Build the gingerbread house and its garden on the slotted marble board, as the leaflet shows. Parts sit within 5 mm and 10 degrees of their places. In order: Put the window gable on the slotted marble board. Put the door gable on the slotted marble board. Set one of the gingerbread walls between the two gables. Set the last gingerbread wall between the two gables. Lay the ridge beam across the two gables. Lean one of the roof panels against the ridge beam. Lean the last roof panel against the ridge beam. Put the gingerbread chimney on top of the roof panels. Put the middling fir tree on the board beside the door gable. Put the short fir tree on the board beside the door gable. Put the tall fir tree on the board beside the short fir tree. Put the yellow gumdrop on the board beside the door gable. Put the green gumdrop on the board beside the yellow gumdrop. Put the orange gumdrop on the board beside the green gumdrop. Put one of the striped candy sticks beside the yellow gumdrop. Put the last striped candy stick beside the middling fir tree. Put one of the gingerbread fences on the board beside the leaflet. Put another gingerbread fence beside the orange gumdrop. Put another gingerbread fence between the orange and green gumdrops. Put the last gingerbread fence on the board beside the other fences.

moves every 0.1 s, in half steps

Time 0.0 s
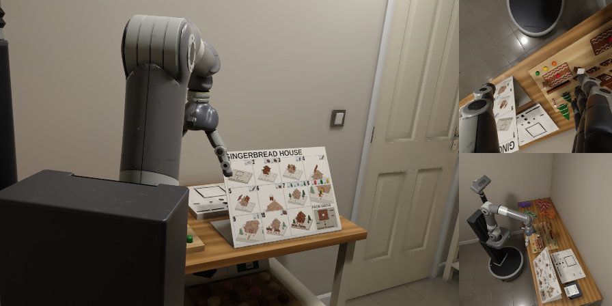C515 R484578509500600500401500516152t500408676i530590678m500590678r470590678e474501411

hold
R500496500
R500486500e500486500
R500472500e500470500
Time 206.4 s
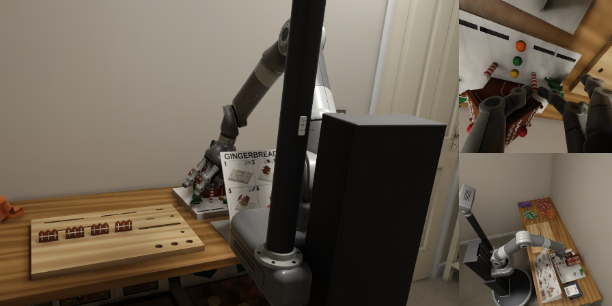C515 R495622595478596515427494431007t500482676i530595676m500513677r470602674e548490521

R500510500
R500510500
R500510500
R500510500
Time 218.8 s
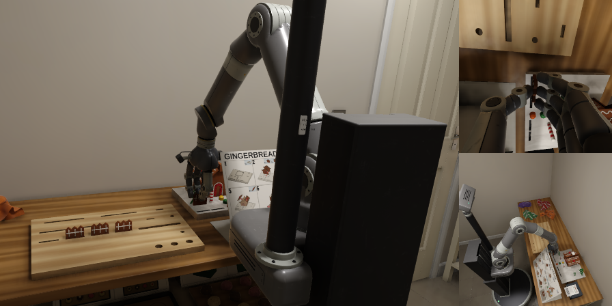C515 R487622573494599510454488588003t500484676i530510678m500510678r470509678e526484504

R528524511
R512514503
hold
hold
R500500500
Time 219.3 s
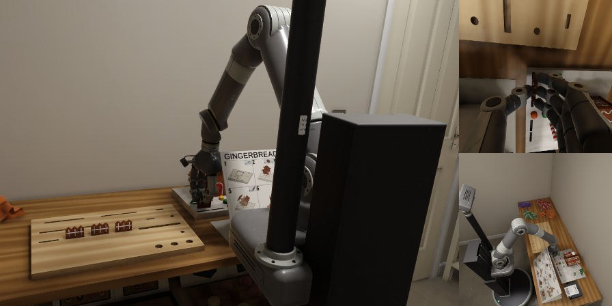C515 R489625573495599510454488588003t500484676i530510677m500510678r470509678e527485507

R499504502500496500500
R498508504497492497500
R498510504497492497500
R497512501498494499500
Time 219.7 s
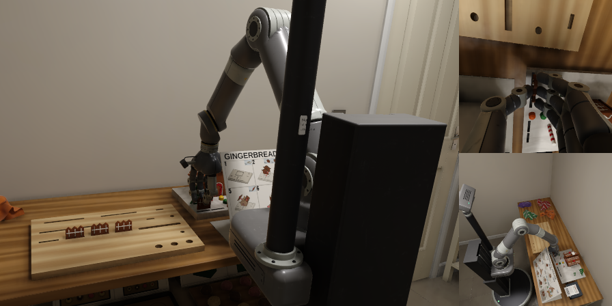C515 R489626574496600509450490586003t500484676i530510677m500510678r470509678e526486508

R500512500
R502510501
R500510500
R500512500
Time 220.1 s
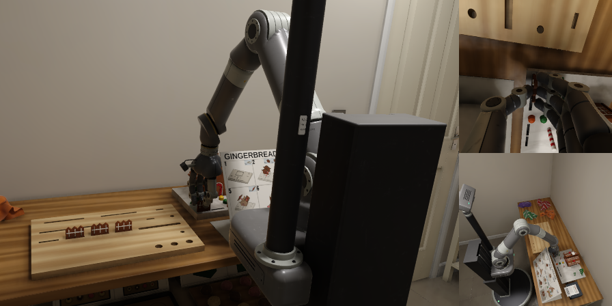C515 R489629574496600508449490586003t500484676i530510677m500510678r470509678e526488510

R500512500
R500510500
R501510498
R501508498
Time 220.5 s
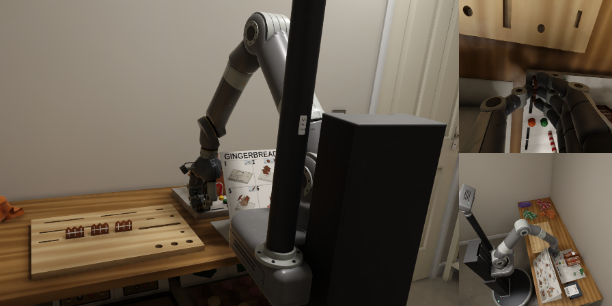C515 R489631574496600508449490586003t500484676i530510677m500510678r470509678e525489511

hold
R500502500
hold
Rr500498499
Rt500502499m500498499r500499499
Rt500499500i500501500m500501500r500501500
Rt500498500i500502500m500502500r500502500
Rt500497500i500503500m500503500r500503500
Rt500496500i500504500m500504500r500504500
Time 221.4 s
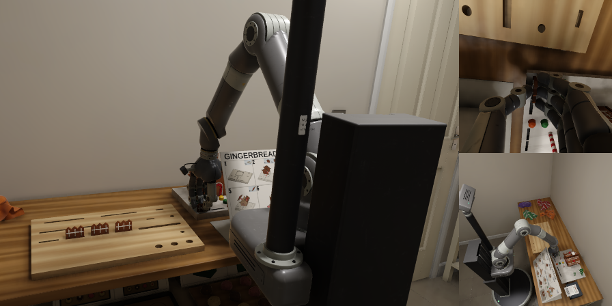C515 R489632574496600509449490586007t500482676i530512677m500512678r470510678e525489511

Rt500495500i500506500m500506500r500509500
Rt500498500i500505501m500505500
Ri500504501
Rm500502500
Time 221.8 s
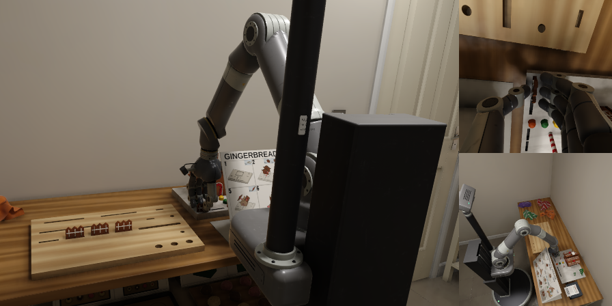C515 R489632574495600509449490586016t500479676i530517678m500518678r470518678e525489512

hold
R500488500i500501500
R500472500
R495464496
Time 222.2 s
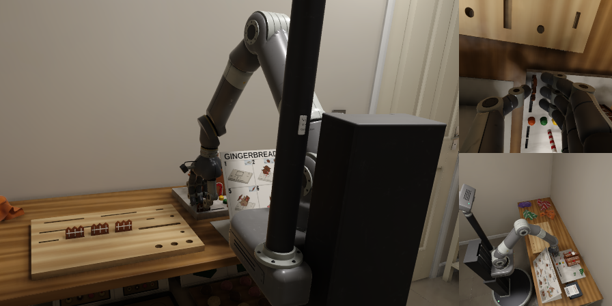C515 R489629574495600509449490586017t500479676i530519678m500519678r470519678e526488510

R487468490
R468474479
R446476464498502499500
R424474449
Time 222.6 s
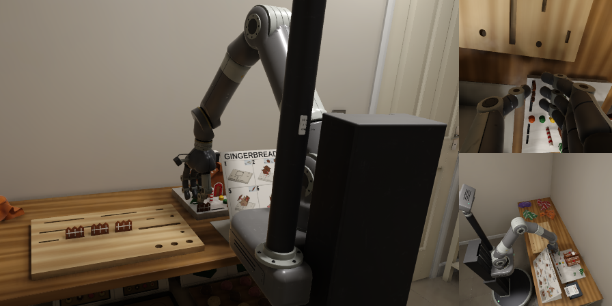C515 R482623569495600508450491586017t500479676i530519678m500519678r470519678e524485505

R407470439500502500500
R398472431500504500500
R396474430
R396480430500502500500
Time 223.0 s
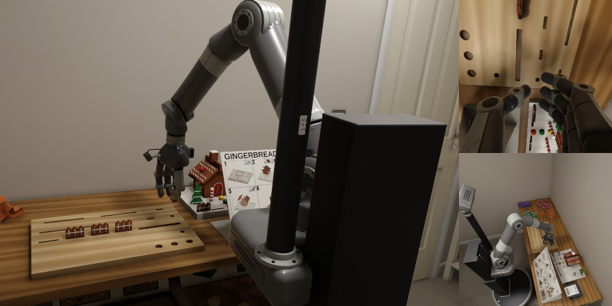C515 R460616555496600508452491587017t500479676i530519678m500519678r470519678e516484496

R394484429500504500500
R392492428
R394498429499502502500
R394504429501502503500
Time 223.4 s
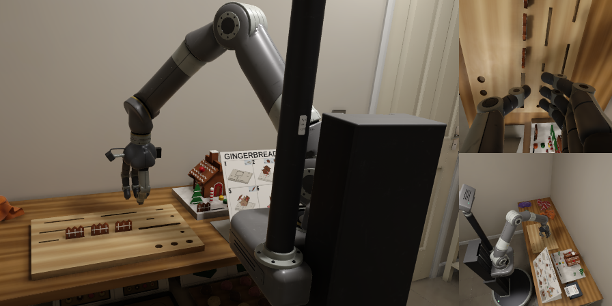C515 R436614539496600508454491588017t500479676i530519678m500519678r470519678e506487489

R394508429502502501500
R394512429500502500500
R396516430499504502500
R408520437
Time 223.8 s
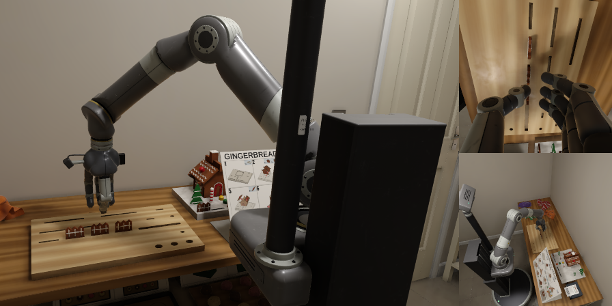C515 R412617523497600509456491589017t500479676i530519678m500519678r470519678e492496483

R421520448
R444522463
R468524479
R486518491
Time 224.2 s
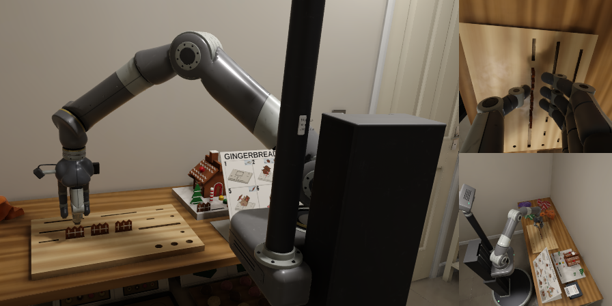C515 R399622514497600509456491589017t500479676i530519678m500519678r470519678e483504480

R495506497
hold
hold
R502500501500502500500
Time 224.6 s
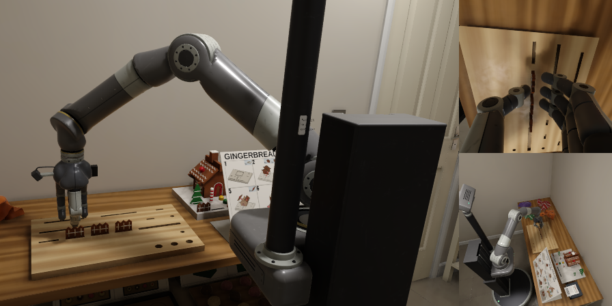C515 R399623514496600509456490589017t500479676i530519678m500519678r470519678e483505480

hold
R502502501
R502512501
R502524501
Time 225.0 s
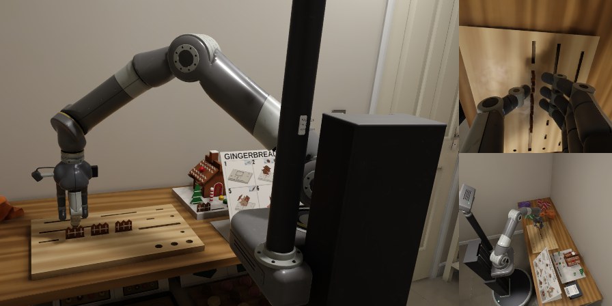C515 R399623514496600509457490590017t500479676i530519678m500519678r470519678e482505480

R500532500
R500532500
R500524500
R500516500
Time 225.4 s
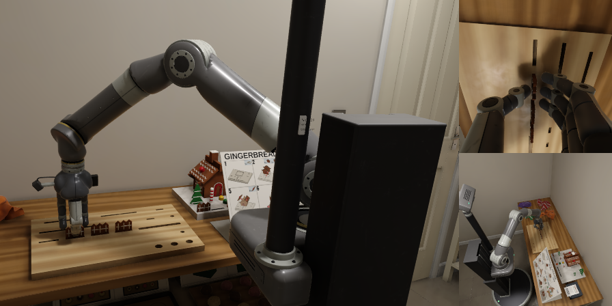C515 R399631514496600509457490590017t500479676i530519678m500519678r470519678e480509481

R500508500
hold
hold
Rt500506500i500495500m500495500r500495500
hold
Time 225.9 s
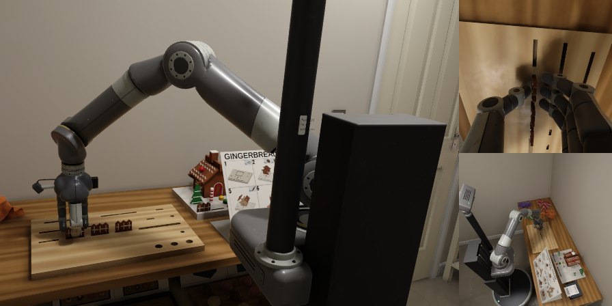C515 R399632514496600509457490590015t500480676i530518678m500518678r470518678e480509481

Ri500495500m500495500r500494500
Rt500506500i500495500m500495500r500494500
Rt500505500i500495500m500495500r500494500
Rt500501500i500495500m500499500r500494500
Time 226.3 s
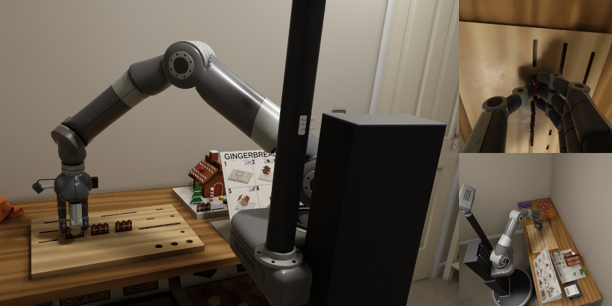C515 R399632514496600509457490590004t500485677i530512678m500513678r470511679e480509481

Rt500502499i500499499m500499499r500499499
Rt500506498i500499499m500498499r500498499
Rt500508497i500499499m500497499
Ri500498499r500497499
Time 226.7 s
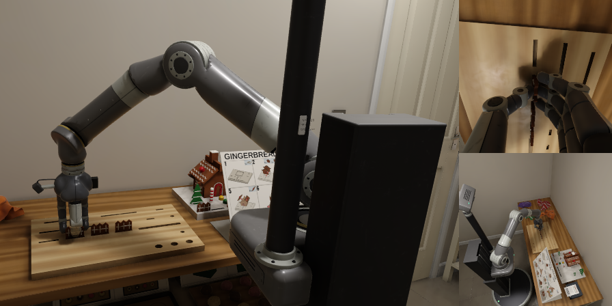C515 R399632514496600509457490590004t500486676i530511678m500513678r470511679e480509481

hold
hold
R500486500
R500470500
